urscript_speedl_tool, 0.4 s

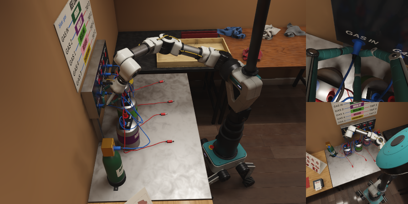R -287 887 878, -58 82 -1, 12 10 99, 10, tips 0 -15 198, 3 8 197, -8 6 197. Base. Camera 1181, -2 70 71, 100 2 0

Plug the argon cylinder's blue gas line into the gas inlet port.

speedl(in_tool([-0.024, -0.005, -0.032, 0.00, -0.03, -0.01]), a=5)
rq_move(235)
set_thumb([0.000, -0.058, 0.020])
set_index([0.055, 0.044, 0.030])
set_middle([-0.058, 0.036, 0.027])
set_base([0.000, -0.001, -0.001])
